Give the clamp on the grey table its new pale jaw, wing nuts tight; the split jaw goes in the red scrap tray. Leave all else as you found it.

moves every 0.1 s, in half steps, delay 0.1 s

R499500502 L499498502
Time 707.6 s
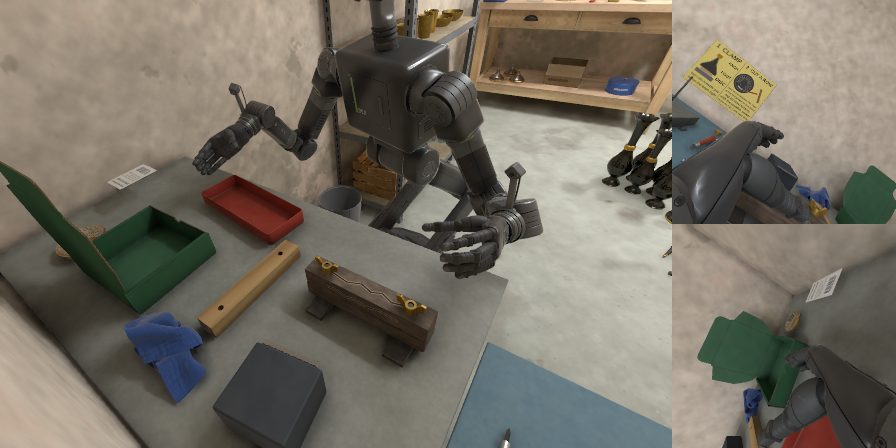C541 R413603443510500400406532491096t515488623i521606624m504606625r487607622l472604602e454650545 L535601352400501496497540592096t515512623i521394624m504394625r487393622l472396602e598651440

R499494502 L499494502
R499484502e494482508 L499484502e497490501
R502470501e493464514 L502472501e496478499
R502460501499500502500e497448518 L501460503499500502500e494466501
R501452503e497442515 L501452503e498458499
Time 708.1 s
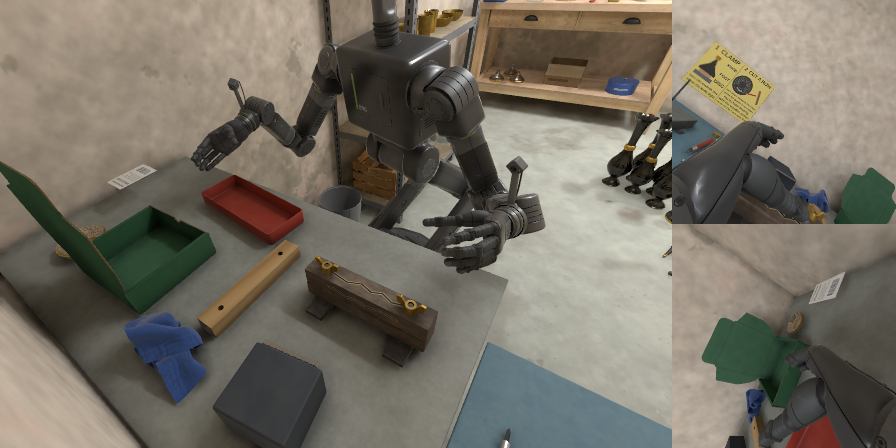C541 R414598443510500400406532491096t515488623i521606624m504606625r487607622l472604602e453644546 L536596352400500496497540592096t515512623i521394624m504394625r487393622l472396602e597648440

R499444502e493438510 L499444502e503454495
R499448502e494440508 L500446500e506454495
R497450501e497442508 L500448500e505454496
R497454501e502444508 L498454499e501456498
R500456500e502446508 L497456501e500456500
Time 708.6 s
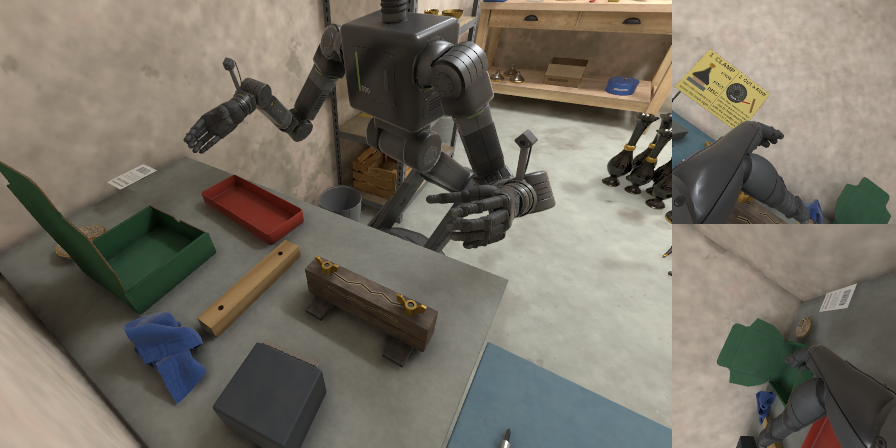C541 R414585443510500400406531491096t515488623i521606624m504606625r487607622l472604602e452632548 L536584352400500496497540592096t515512623i521394624m504394625r487393622l472396602e598638439

R500458500e504448508 L497458501e500456500
R497458501e503450507 L499456502e502456501
R497460501e503450507 L497458501e502456501
R497460501e503450507 L497458501e502456501
R498458499e503450507 L498456499e501456498
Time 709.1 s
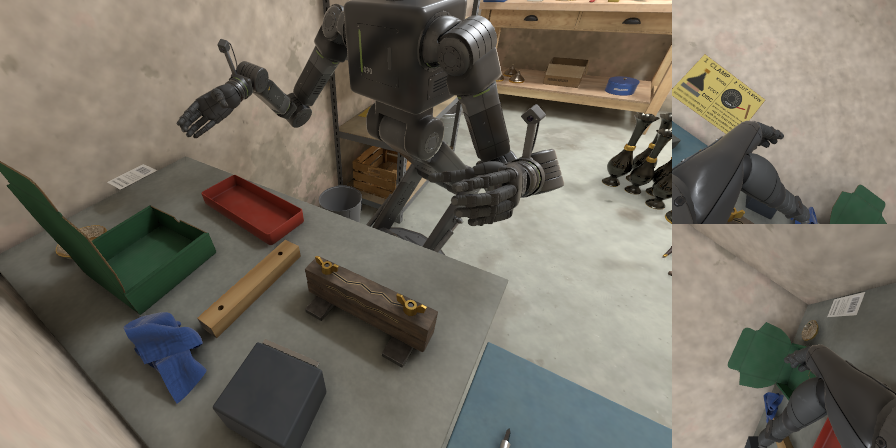C541 R414575443510500400406532491096t515488623i521606624m504606625r487607622l472604602e453618550 L536573352400500496497540592096t515512623i521394624m504394625r487393622l472396602e598627439

R498458499e501450506 L498456499e501456498
R497460501e501450506 L498458499e500456500
R497458501e501450506 L497456501e502456501
R497458501e499450504 L497456501e502456501
R497458501e499452504 L497458501501500498500e503456499
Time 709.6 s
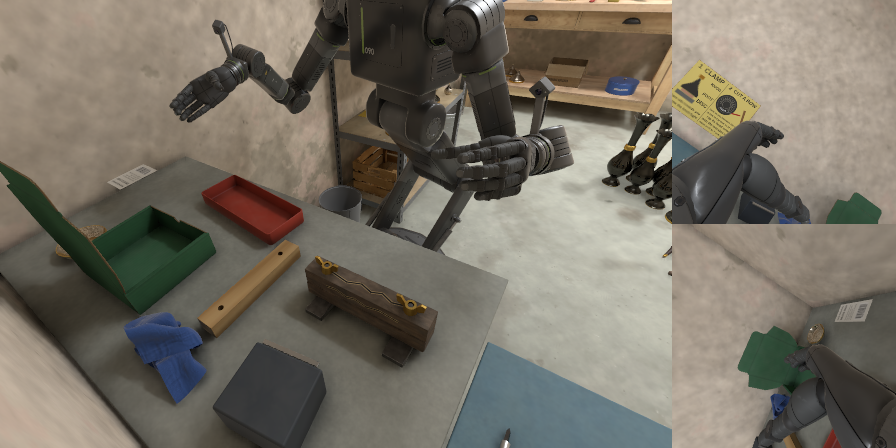C541 R414564443510500400406532491096t515488623i521606624m504606625r487607622l472604602e453606552 L536562352400500496497540592096t515512623i521394624m504394625r487393622l472396602e599616439

R497458501501500498500e499450504 L497458501e501456498
R498462499e501452506 L497460501e499456502
R498468499e504454508 L498468499e495458507
R497480501e503466509 L498478499e495468507
Re501484506
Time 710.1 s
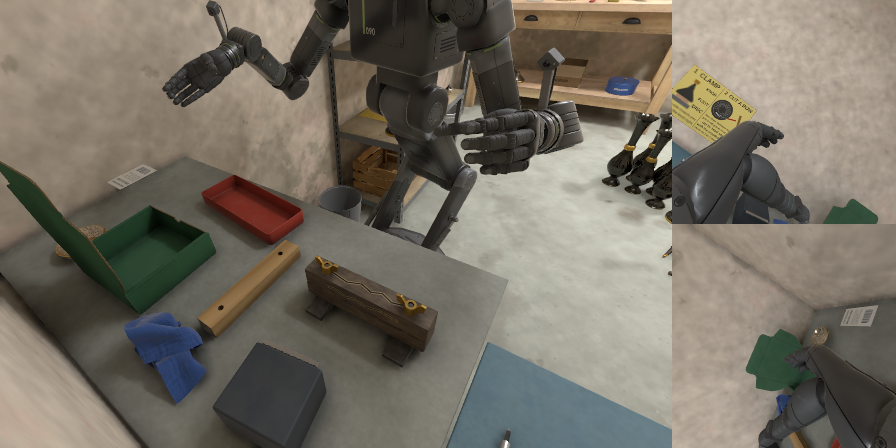C541 R413554443510500400406532491096t515488623i521606624m504606625r487607622l472604602e453592553 L535552352400501496497540592096t515512623i521394624m504394625r487393622l472396602e598603440

hold
hold
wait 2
L499496502
Lm500501500
Li498500500m500515500r500508501l500501501
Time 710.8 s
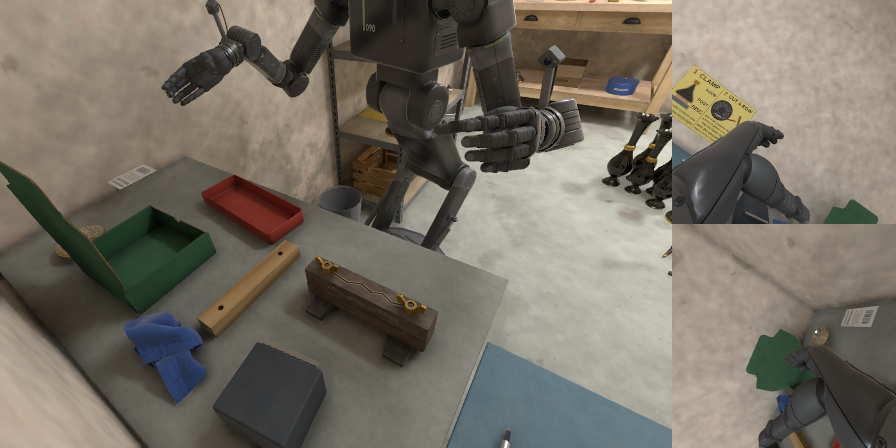C541 R413554443510501400406532491096t515488623i521606624m504606625r487607622l472604602e453591554 L535552352400501496497539592096t515512623i521394624m504394625r487393622l472396602e598603440

Li496500500m500547485r500538496l502520507
Li495500500m501556465r502563471l505552499
Li496500500m502544453r502555450l507563472
Lm502519463r502529450l505544452
Lr501507474l502515459
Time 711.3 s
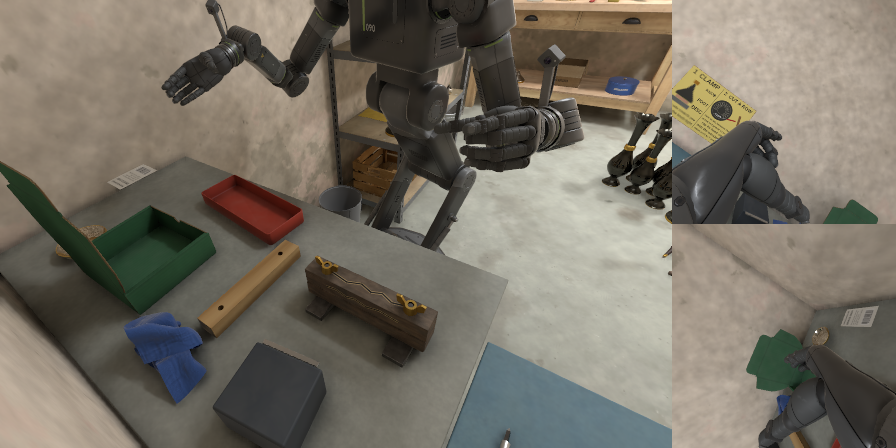C541 R413554443510501400406532491096t515488623i521606624m504606625r487607622l472604602e453591554 L535552352400501496497539592073t515512623i516395624m505454586r489458585l478456591e598603440

Lr501501494l500500480
Lm500501498r501500498
Rm500499500 Lm500500499r500499496l501500498
Ri498500500m500485500r500492501l500499501
Ri496500500m500453485r500462496l502480507
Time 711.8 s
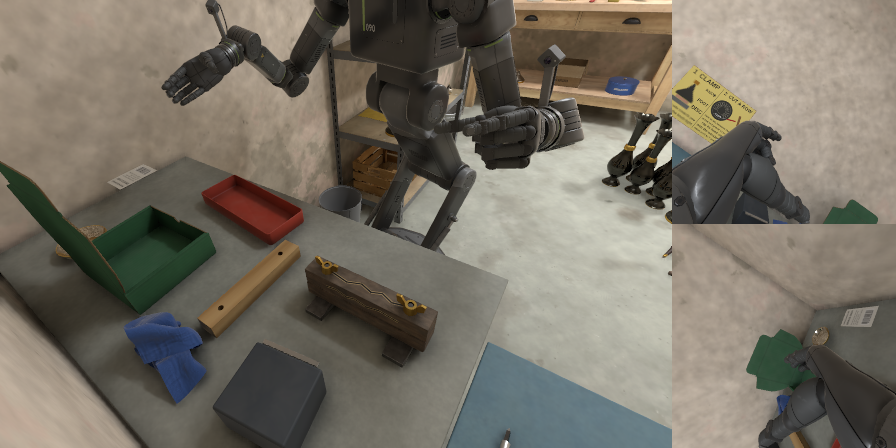C541 R413554443510501400406532491096t515488623i521606624m504606625r487607622l472604602e453591554 L535552352400501496497539592072t515512623i515395624m506457575r490460568l479461560e598603440

Ri495500500m501444465r502437471l505448499
Ri496500500m502456453r502445450l507437472
Rm502481463r502471450l505456452
Rr501494474l502485459
Rm501499493l500500480
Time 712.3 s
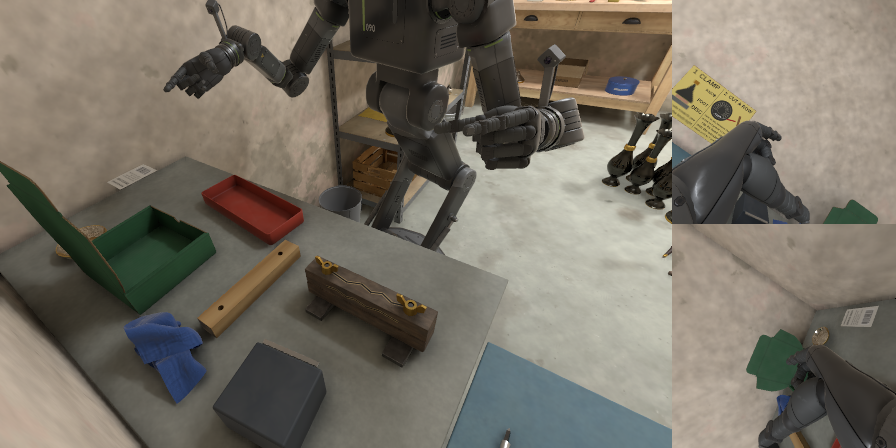C541 R413554443510501400406532491072t515488623i516605624m505545581r489540577l479539580e453591554 L535552352400501496497539592072t515512623i515395624m506456574r490460566l479461560e598603440

Rr501500498
R500498500498500499500l501500498
R505498496496498495500r500500498
R511496491491494489500r500500498e498498499
R520494482485490480500e496496499
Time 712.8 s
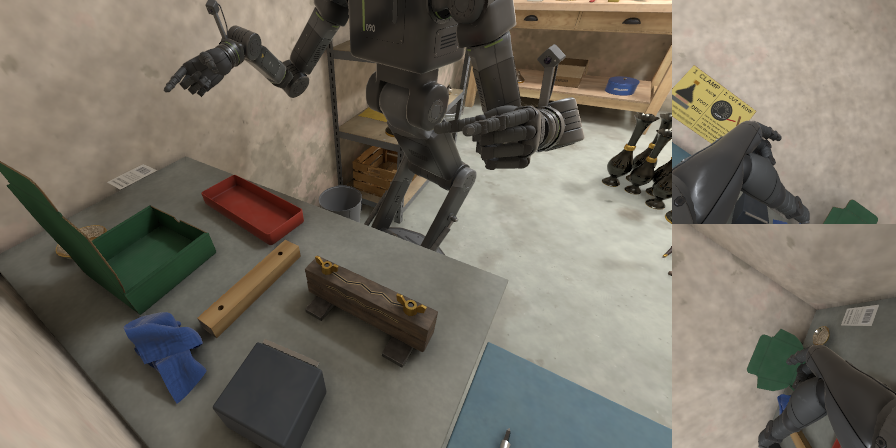C541 R414554442510498401407534490072t515488623i515605624m506544574r490540568l479539560e453592553 L535552352400501496497539592072t515512623i515395624m506456574r490460566l479461560e598603440

R529490476479484471500e496496499
R538488473474480460500e496498495
R544482472469478450500e496498495
R549480471466476440500e496498495
R549476471461472429500e495496494
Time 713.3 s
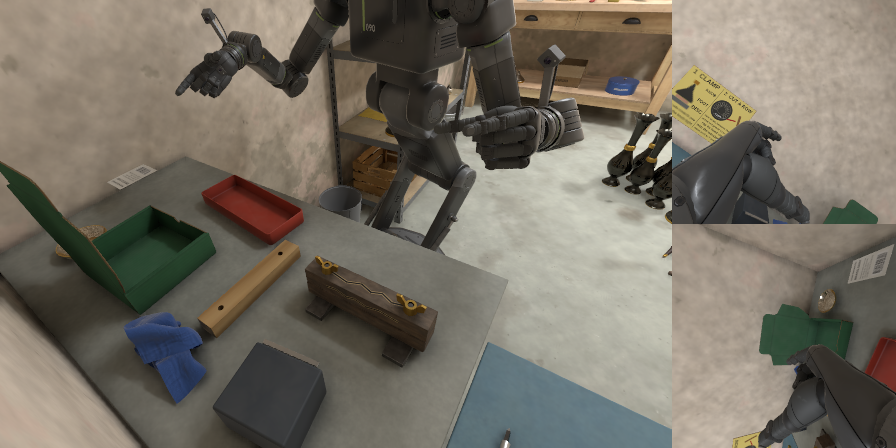C541 R422551437520476405422555470072t515488623i515605624m506544574r490540567l479539560e453591552 L535552352400501496497539592072t515512623i515395624m506456574r490460566l479461560e598603440

R547474474461470419500e495498494
R542472478461468409500e495496494
R535474481463468399500e493496493
R524478483464466390500e493494493
R513484485467466382500e491496492
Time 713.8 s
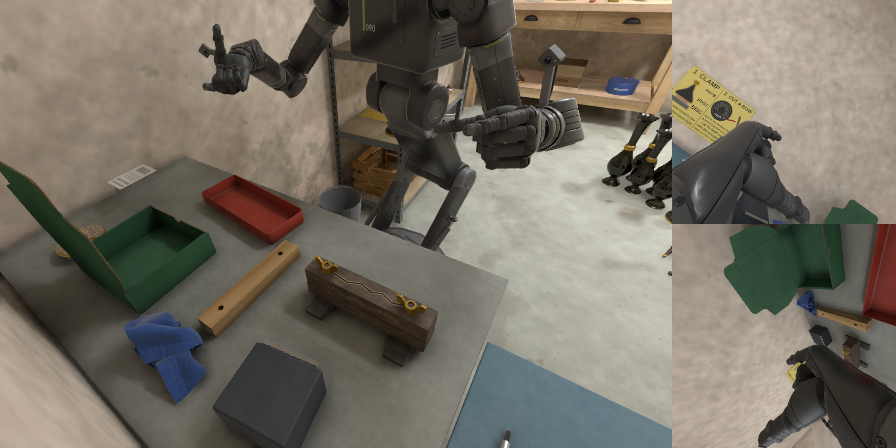C541 R434542430502432427495573432072t515488623i515605624m506544574r490540567l479539560e451591550 L535552352400501496497539592072t515512623i515395624m506456574r490460566l479461560e598603440

R501490484467468375500e492494490
R491504484472470371500e492494490
R483514483475470368500e492494490
R476530481477472368500e494496491
R475546480480476367500e495496489
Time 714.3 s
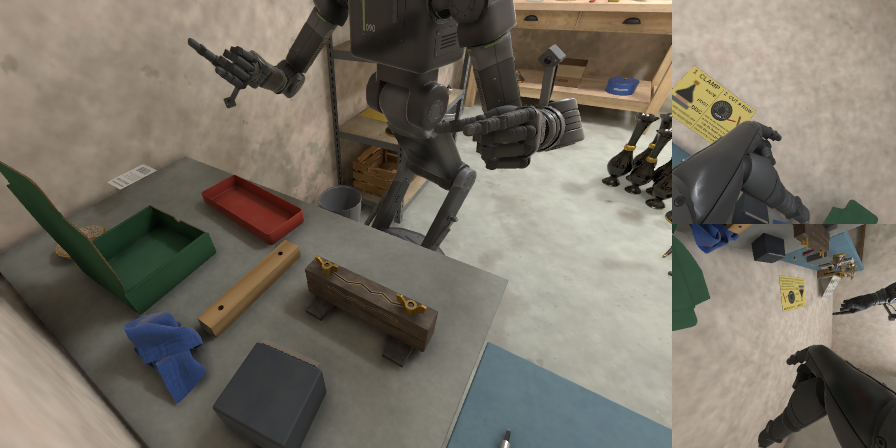C541 R431543426444446437569512428072t515488623i515605624m506544574r490540567l479539560e450589547 L535552352400501496497539592072t515512623i515395624m506456574r490460566l479461560e598603440

R473560479483480367500e495496489
R475572480485484370500e495496489
R479580481487490374500e495496489
R485586483488496380500e495496489
R492588487492500389500e494496491
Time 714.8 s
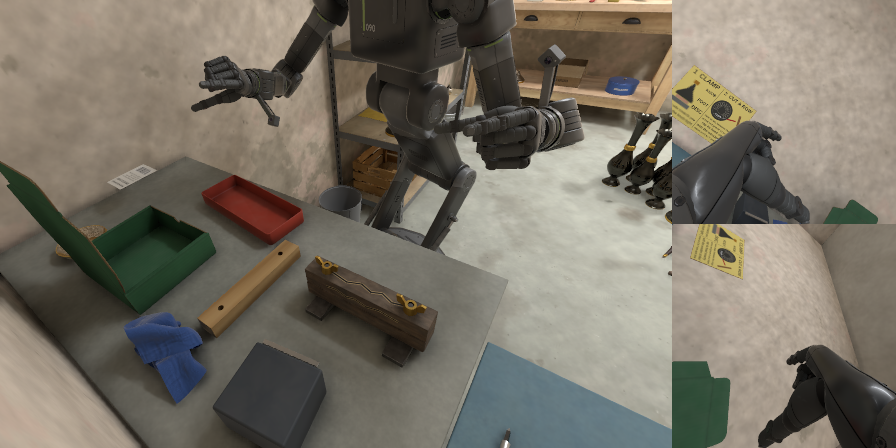C541 R425561421428509432548435441072t515488623i515605624m506544574r490540567l479539560e449589545 L535552352400501496497539592072t515512623i515395624m506456574r490460566l479461560e598603440

R496588492495504399500e495496494
R501584496498506408500e495496494
R504580498498510418500e496496492
R507572500500512430500e495496494
R508560503502510441500e496496495
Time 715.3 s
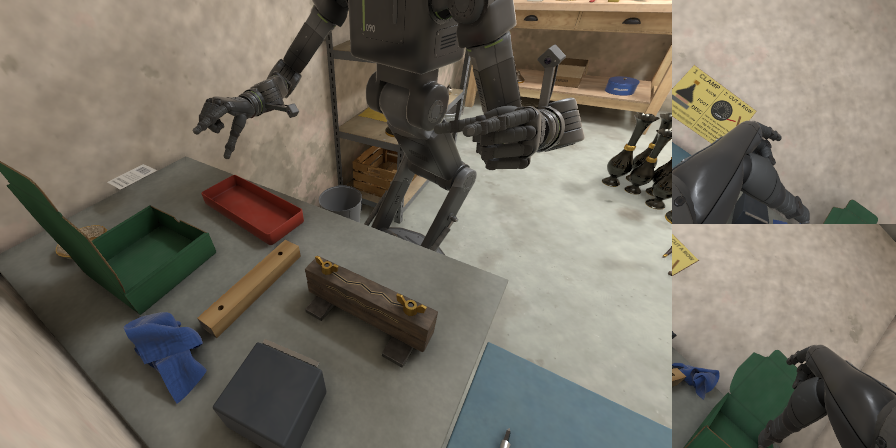C541 R426587419459562433472421445072t515488623i515605624m506544574r490540567l479539560e448588543 L535552352400501496497539592072t515512623i515395624m506456574r490460566l479461560e599603440

R508550506503510451500e498496496
R508538506502508465500e498496496
R505526503502506477500e497498498
R501512503501504488500
hold
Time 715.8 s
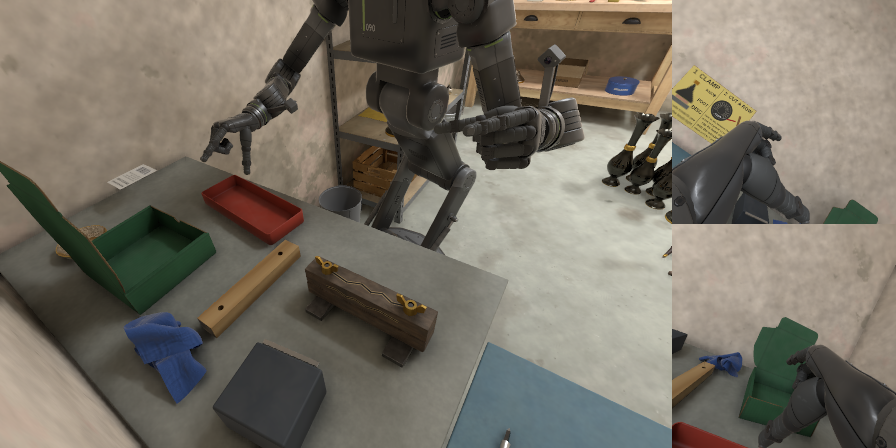C541 R428598420477573436445436447072t515488623i515605624m506544574r490540567l479539560e447587542 L535552352400501496497539592072t515512623i515395624m506456574r490460566l479461560e598603440

R499498502501500498500
hold
R499500502
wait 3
R499498502
hold
hold
R496498502
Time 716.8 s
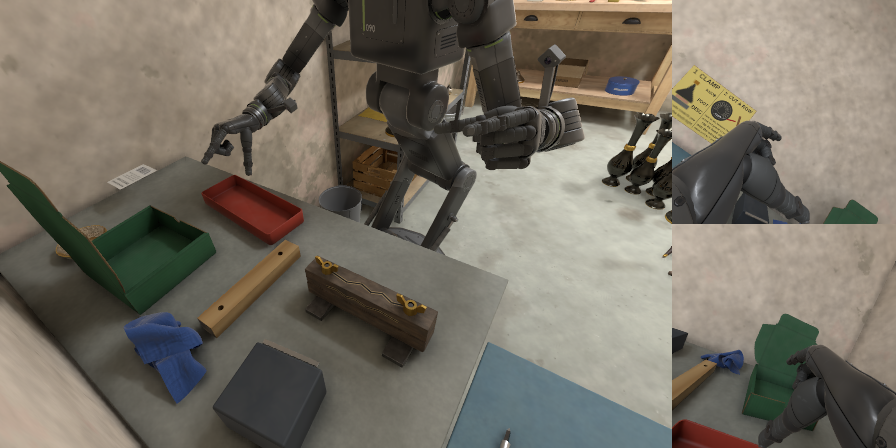C541 R428598420478574436443437447072t515488623i515605624m506544574r490540567l479539560e447587542 L535552352400501496497539592072t515512623i515395624m506456574r490460566l479461560e598603440

B500505504
B500514511
B500525520
B500536528
B499545534
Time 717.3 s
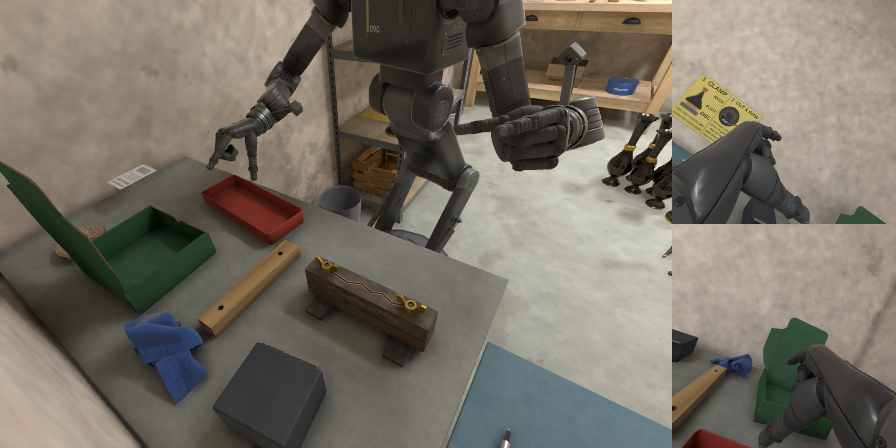C541 R436598410481574435445437445072t515488623i515605624m506544574r490540567l479539560e449587535 L546552347400501492493540591072t515512623i515395624m506456574r490460566l479461560e604603438

B499552539
R503498500 B499555543
B498555543
B498554542
B499551540
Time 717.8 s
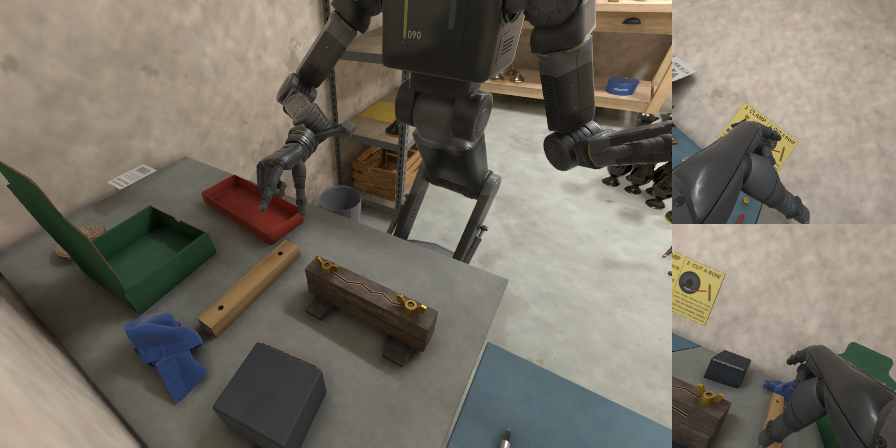C541 R471598372491574434455438436072t515488623i515605624m506544574r490540567l479539560e463587499 L590552326403501476479539589072t515512623i515395624m506456574r490460566l479461560e631603427

B499544535
B499536528
B500526520
B500515512
hold
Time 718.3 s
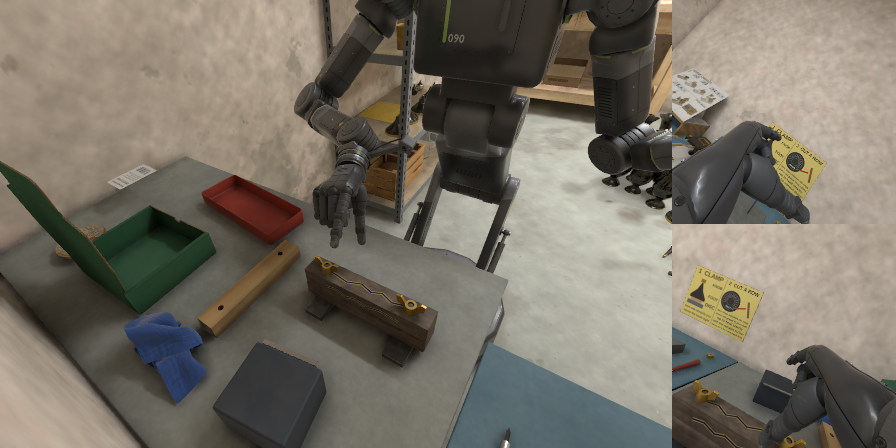C541 R500598349499574433462437432072t515488623i515605624m506544574r490540567l479539560e479587472 L623552317406501466469539586072t515512623i515395624m506456574r490460566l479461560e655603421

hold
hold
hold
hold
hold
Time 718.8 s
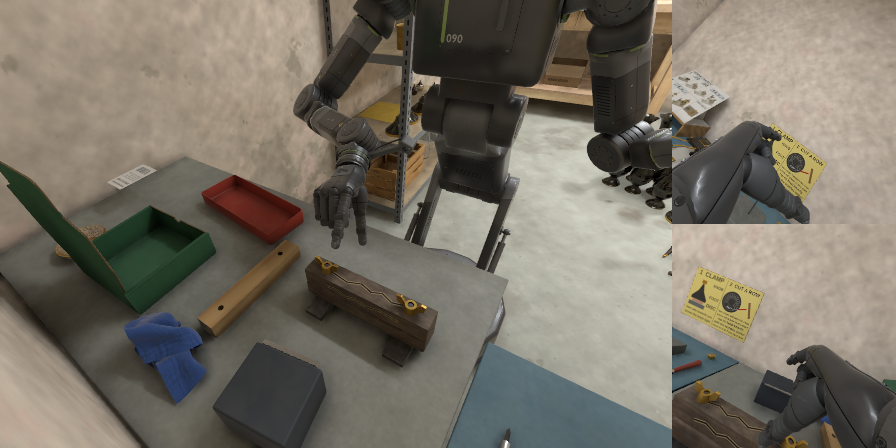C541 R499598350499574433462437432072t515488623i515605624m506544574r490540567l479539560e479587472 L621552318406501466469540586072t515512623i515395624m506456574r490460566l479461560e655603421

hold
hold
hold
R496498505503500498500t500504501i500491501 L476504505501502494500t500496501i500509501
R496496508505502494500t500510501i500485501 L454514510503506490500t500490501i500515501
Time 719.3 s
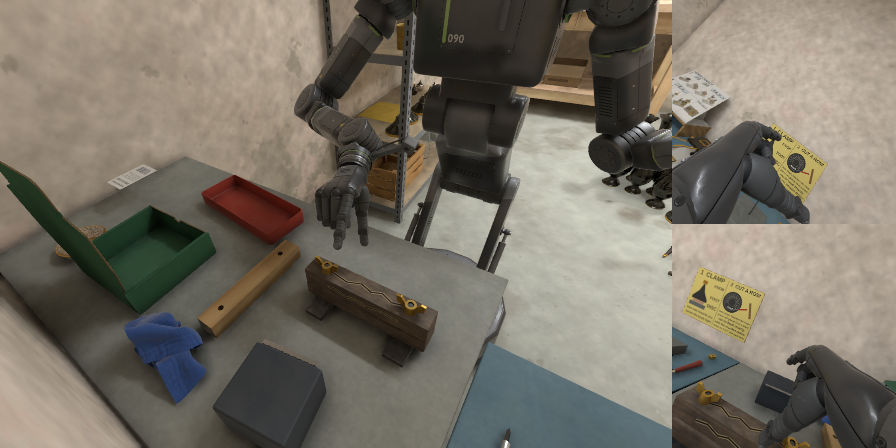C541 R499598350499575433462438431070t515488623i515603624m506544574r490540567l479539560e479587472 L621553318406502466469540587070t515512623i515397624m506456574r490460566l479461560e655603421

R494494509507502492500t500511501i500484501 L431522515503510485500t500489501i500516501
R493494510508504491500t500513500i500487500 L418526517503512480500t500487500i500507500
R491494514510504490500t500512500i500493500 L406528519505512476500t500494500i500503500
R489494516512504489500t500513500i500494500 L399532522506514475500t500488501i500514500m500500499r500500498l500500499
R489492516513504488500t500505500i500495500r500500499 L394534523506514475500t500497500i500503500m500501500r500500499l500499500
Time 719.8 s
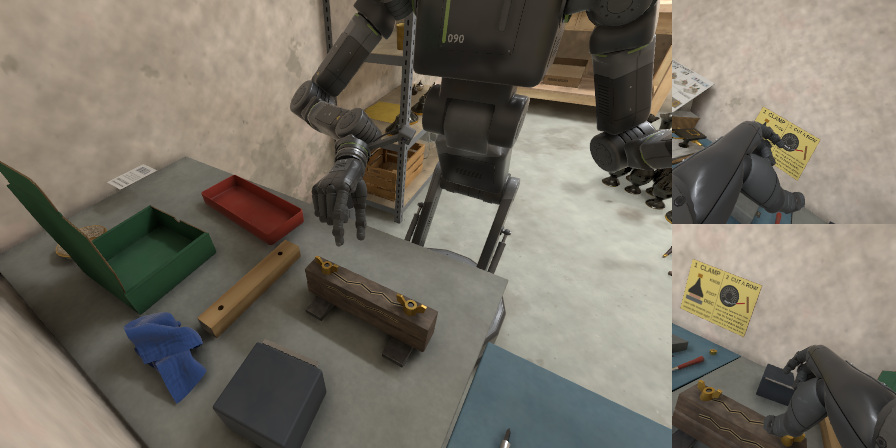C541 R498597353503579439455447428042t515507624i515584625m506544574r490540567l479539560e476584472 L600560322405519476485540590046t515496624i515414625m506456574r490460566l479461559e655603421

R492492516513504488500t501518499i501480498m500500498r500500498l500500498 L394534523505516476500t500490500i500508500m500500499l500500499e477508477
R492494519513504488500t500503500i500498500m500499500r500500499l500501500 L396532522505516476500t500500499i500494500m500500501r500500501l500500501
R492492519515504486500t500511499i500491499l500500499 L396534522506514475500t500501500
R491490517515504486500t499495500i499509501m500500501l500500501 L396532522506514475500
R491490517515506486500 L396532522506514475500
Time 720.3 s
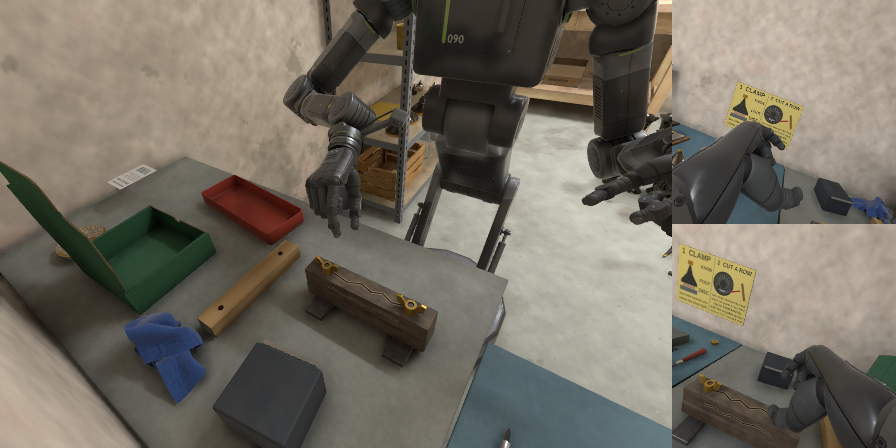C541 R496595358511585449447462425025t515519624i515573625m506543574r490540566l479539559e472580472 L573570328409540490505537593042t515492624i515414625m506456575r490460566l478461560e648605414

R490492520515506486500 L396534522503514475500
R492492519513504485500 L396534522503514475500
R491494517513504485500e483478501 L394534523506514475500e432504464
R491492517515504486500e484478499 L394532523506514475500e427500463
R491492517515504486500 L394532523506516475500e442492454
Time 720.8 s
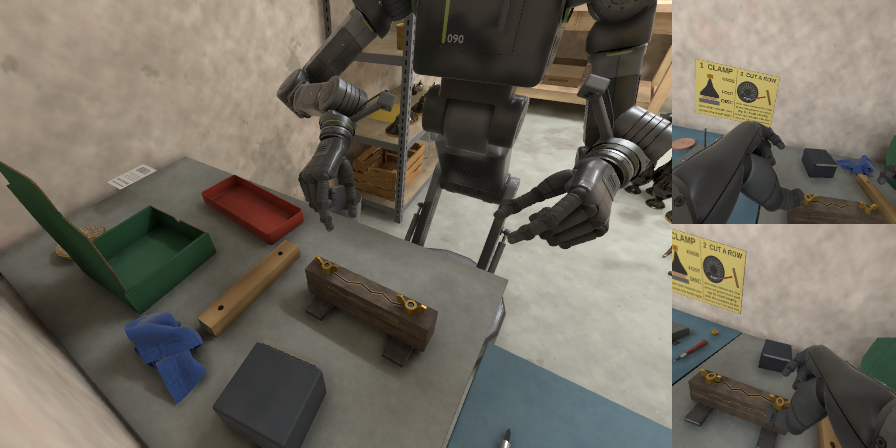C541 R494594362519589458440476423034t515513624i515580625m506544574r490540566l479539559e470577472 L550579334418557501522530593043t515493625i515413625m506456575r490460566l478461560e636606406

R493494518513504488500 L396534522505516476500e455486444
R495496514512504489500 L397534520505514476500e450484445
R496500511510504490500 L396534522505514476500e447478440
R496506508508504491500 L394532523506514475500e441472442
R496510508510504493500 L396534522506514475500e442464436
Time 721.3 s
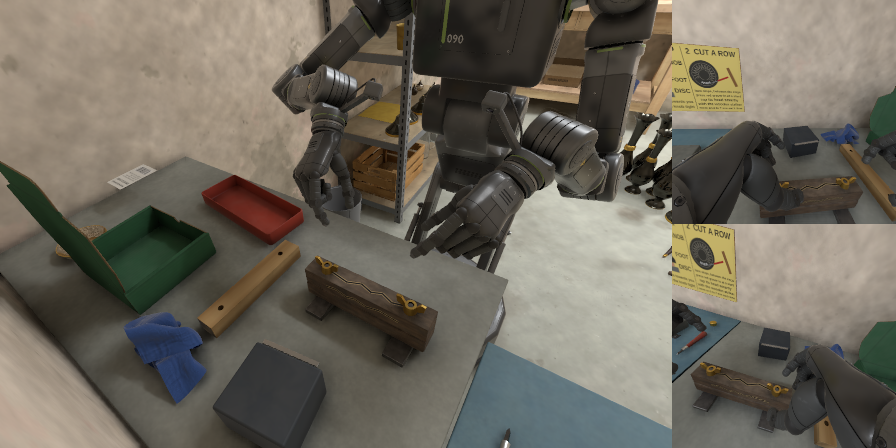C541 R493594366527590467435492424034t515513624i515580625m506544574r490540566l479539559e467574472 L521590340434574516541518589043t515493625i515413625m506456575r490460566l478461560e619601390

R498512507508502494500 L401534522505514476500e444458437
R499514506506502495500 L415536520505514476500e455450431
R502516503505502494500 L440536513504514479500e467452440
R503514500 L465534507504512479500e474464459
R503508500503500498500 L484530502505510484500
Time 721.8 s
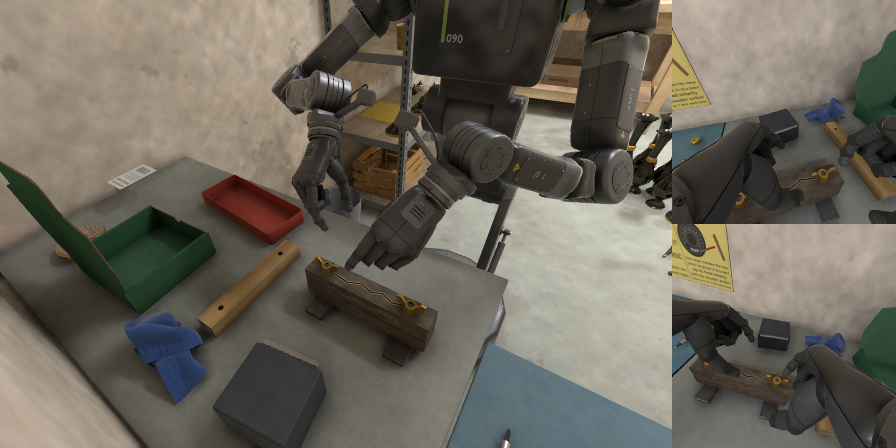C541 R492598367531590471434499425034t515513624i515580625m506544574r490540566l479539559e468574472 L503599344451584525553506585043t515493625i515413625m506456575r490460566l478461560e609592377

L494520502503508488500
L500510503
L501502502
hold
hold
L503498500
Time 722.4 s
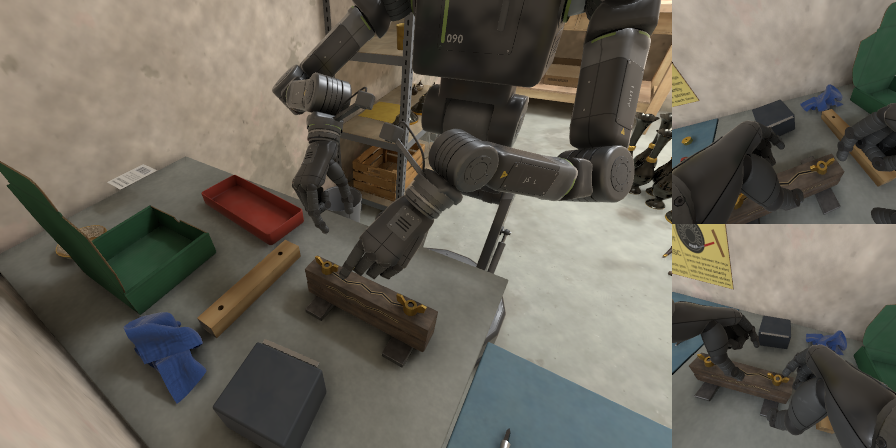C541 R492599367532591472434500425034t515513624i515580625m506544574r490540566l479539559e468575472 L501603344459587528557500582043t515493625i515413625m506456575r490460566l478461560e606589374

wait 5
R504498502 L504496502
R506498501
hold
hold
hold
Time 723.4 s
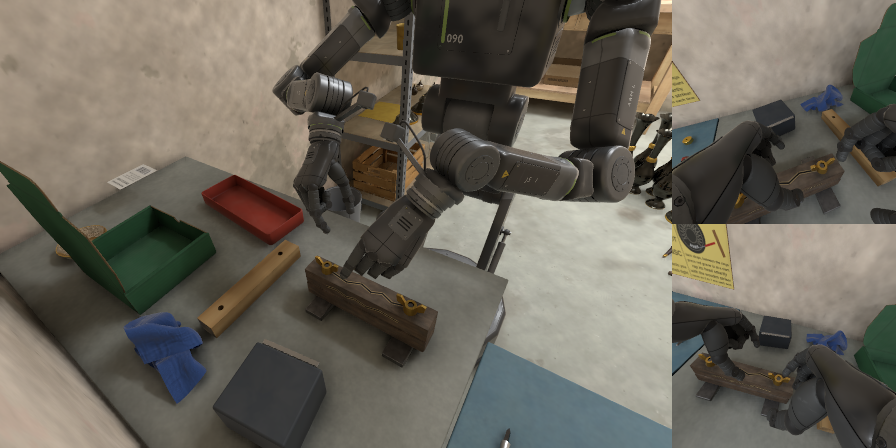C541 R493599367532591472434500425034t515513624i515580625m506544574r490540566l479539559e468575472 L502603344459587528557500582043t515493625i515413625m506456575r490460566l478461560e606589374

R501518502 L500516500t500496500i500505500
R501540502 L500536497
R503552500498502501500 L500548497t500496500i500505500
R502550499 L500550497t500496500i500505500
R502544499 L502546499500500500500i500505500
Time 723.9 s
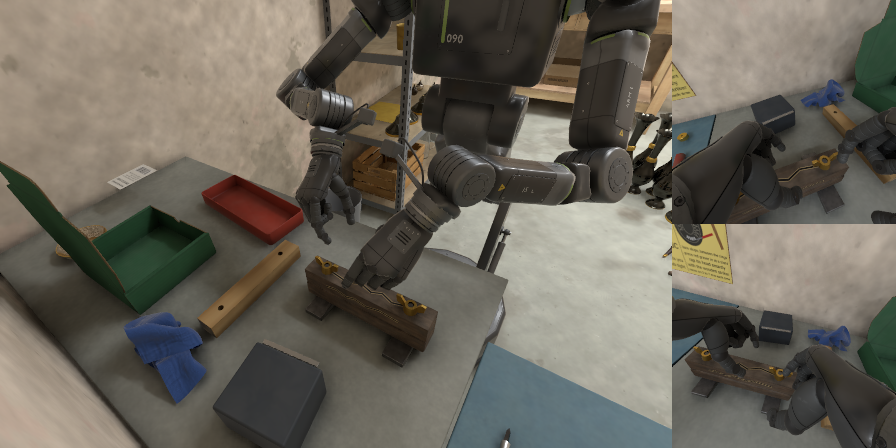C541 R493608366531591471433500425034t515513624i515580625m506544574r490540566l479539559e470579474 L501612344459587528557500582036t515489625i515419625m506456575r490460566l478461560e607591377

R501538502 L503542500t500497500i500505500
R501530502 L503536500t500497500i500505500
R501522502 L501528502t500496500i500505500
L501522502t500496500i500505500
L501516502t500496500i500505500
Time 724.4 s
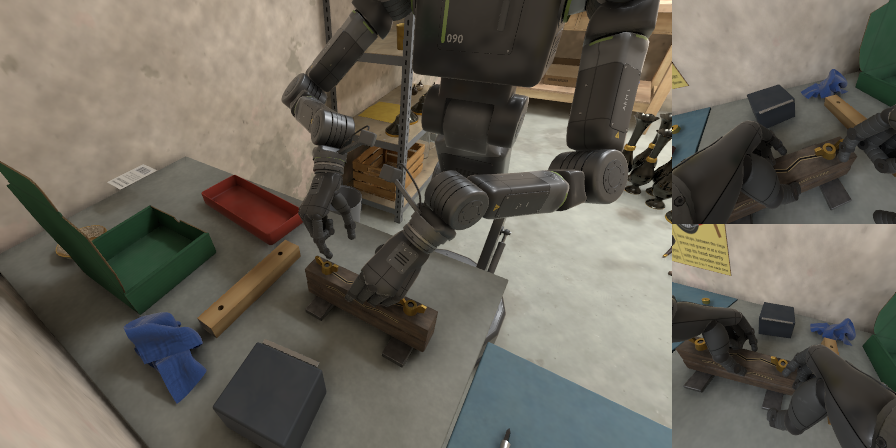C541 R493615367531591471433500426034t515513624i515580625m506544574r490540566l479539559e472581475 L501620344459587528557500582028t515484625i516426625m506456575r490460566l478461560e608593379

R503498500 L503510500t500495500i500505500
Lt500499500i499500500
Lt500492499i500507499m500500498r500500499l500500499
L501498502t501484497i502515496m500500497r500500497l501500497
Lt501478495i503522494m500500497
R496498501 L501500502m500500497r500500497
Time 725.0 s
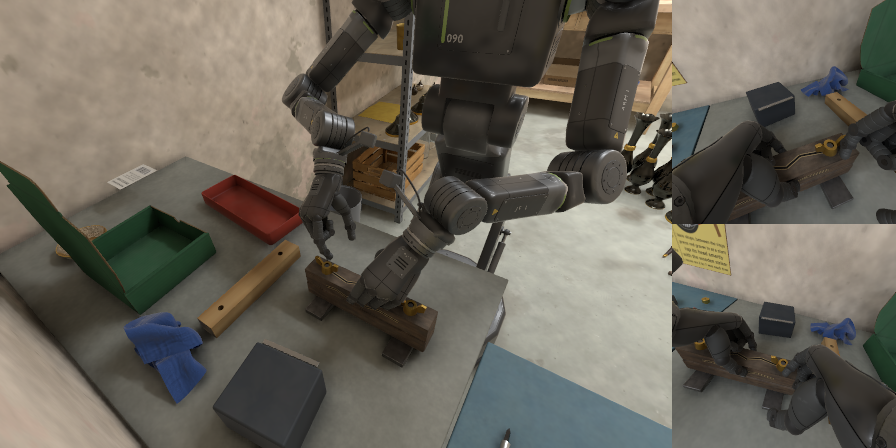C541 R493616366531591471433499426034t515513624i515580625m506544574r490540566l479539559e472581475 L501622344459587528557500582023t515482625i515430625m506456573r490460565l479461558e608593379

R486496501502500499500 L501504502t501477495i502522494m500500497r500500497l501500497
R475496494 L501506502m500500497
R471498482 Lm500500497r500500497
R477500467e497488472 Lm500500497r500500497l500500498
R490500457 L503508500
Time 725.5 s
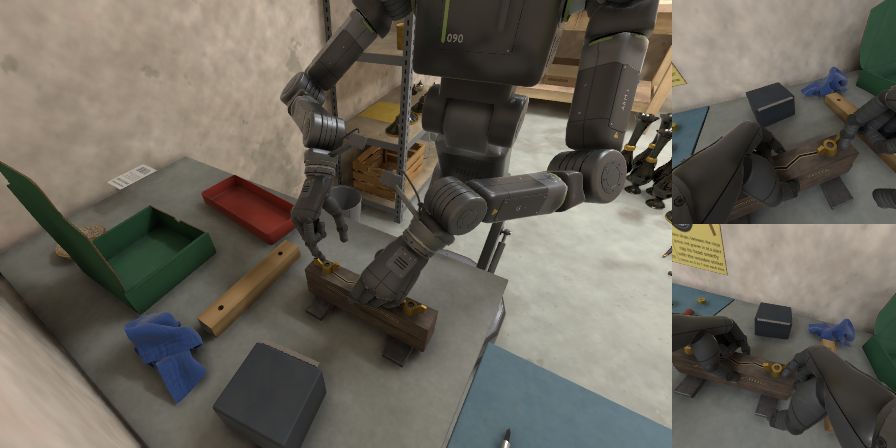C541 R488615364532591472433500426033t515513624i515578625m506544574r490540566l479539559e471580474 L501622344459587528557501582023t515481625i514430625m506456568r490460561l479461555e608593379

R510498454 Lm500500497r500499497l500500498
R528496461i500504500
R541496474i500504500 Lm500500497r500499498l500499498
R550498490i501502500
R549498508
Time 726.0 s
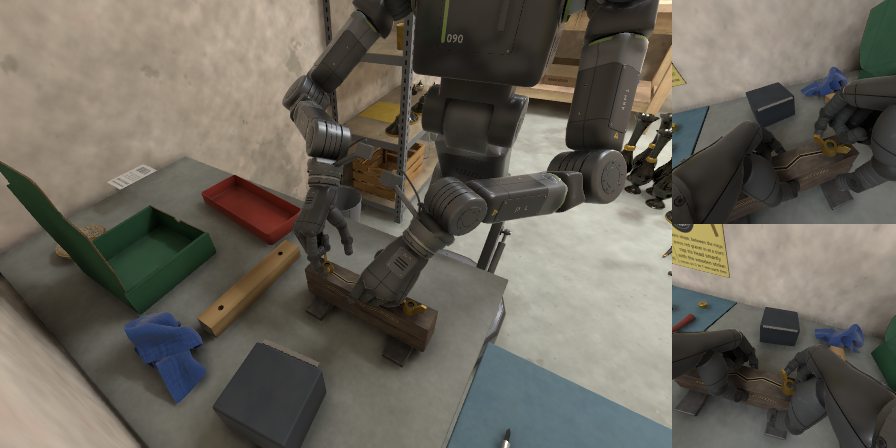C541 R492615355532591472433500426035t515513624i514583625m506544574r490540566l479539559e474579465 L501622343459587528557500582023t515482625i514431625m506456564r490459558l479460552e608593379

R544498524 Lm500499499r500499499l500499499
R528498537i501497500
R510498546i500496500
R492498546i500495500 Lt500477495r500499499l500499500
R477498540i500495500
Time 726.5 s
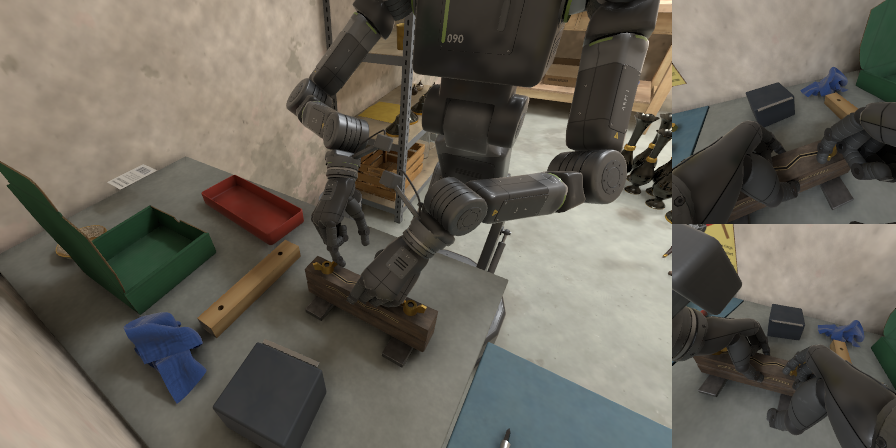C541 R499615364532591472433500425035t515513624i516582625m506544574r490540566l479539559e475583471 L501622343459587528557500582024t515482625i514431625m506455563r490458557l478459551e608593379

R463500528i499495500e475484534
R455500514
R454500495
R459500479i499500500
R472500463i499502500
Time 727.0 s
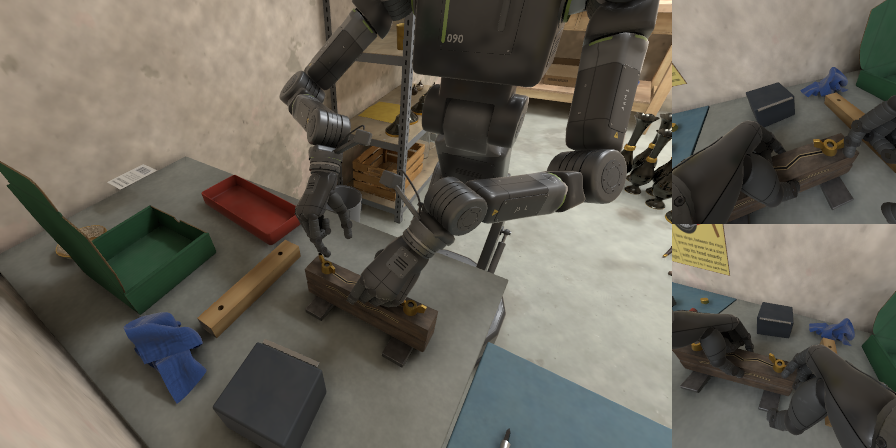C541 R489615366532591472434500425032t515513624i516576625m506544574r490540566l479539559e471579474 L501622344459587528557501582024t515482625i514431625m506455563r490458556l478458551e608593379

R489500456i498504500
R505500454i499505500
R523498457i499506500
R539496468i500506500
R551496484i501504500
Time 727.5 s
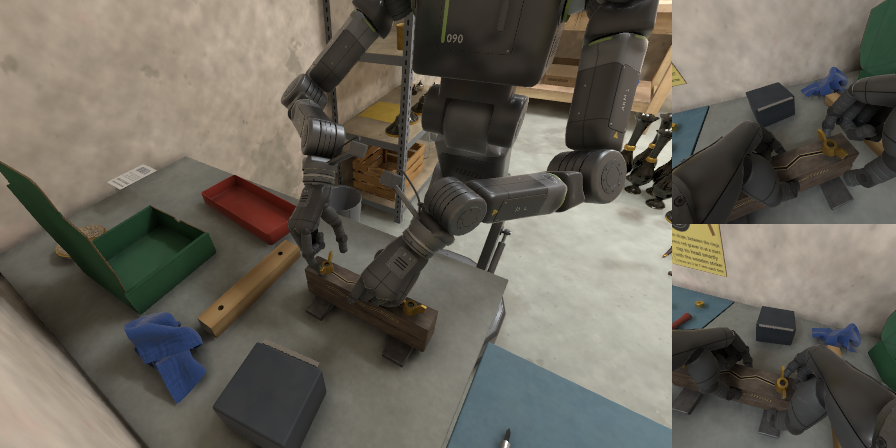C541 R491615356532591472433501426035t515513624i513582625m507544574r490540566l479539559e474580465 L501622344459587528557500582024t515482625i514431625m506455563r490458556l478458551e608593379

R551496504i502501501
R544498522i502498501 L502510503
R529498535e495506524
R514498545i501495500
R498498547i500494500
